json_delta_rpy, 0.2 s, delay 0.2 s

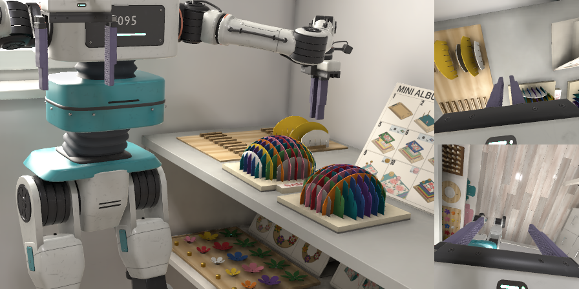R 329 -200 325, 0 1 -100, 0 -100 -1, 128. L 96 656 140, 1 -1 -100, 100 -9 1, 18. Base. Camera 1662 -773 573, -80 55 -25, 56 83 4

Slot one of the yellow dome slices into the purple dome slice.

{"left": {"position": {"x": -36.7, "y": 26.3, "z": -9.2}}}
